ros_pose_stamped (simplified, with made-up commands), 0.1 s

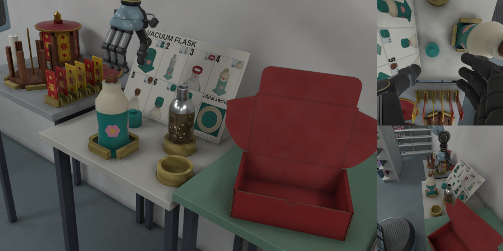R 745 -82 200, -5 1 -100, -93 37 5, 75, tips 0 -51 176, 30 48 178, 0 48 178, -30 48 178. Camera -378 -562 622, 86 21 -47, 27 -96 6
pose: {position: {x: 0.7455, y: -0.0824, z: 0.1995}, orientation: {x: 0.561, y: -0.828, z: -0.018, w: 0.017}}
gripper: {position: 0.0751}
thumb: {thumb_x: 0.0000, thumb_y: -0.0505, thumb_z: 0.1757}
index: {index_x: 0.0303, index_y: 0.0480, index_z: 0.1780}
middle: {middle_x: 0.0000, middle_y: 0.0479, middle_z: 0.1778}
ring: {ring_x: -0.0303, ring_y: 0.0479, ring_z: 0.1783}

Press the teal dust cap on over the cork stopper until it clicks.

pose: {position: {x: 0.7631, y: -0.0824, z: 0.1481}, orientation: {x: 0.561, y: -0.828, z: -0.017, w: 0.012}}
gripper: {position: 0.0754}
thumb: {thumb_x: 0.0000, thumb_y: -0.0507, thumb_z: 0.1756}
middle: {middle_x: 0.0000, middle_y: 0.0480, middle_z: 0.1777}
ring: {ring_x: -0.0303, ring_y: 0.0484, ring_z: 0.1782}
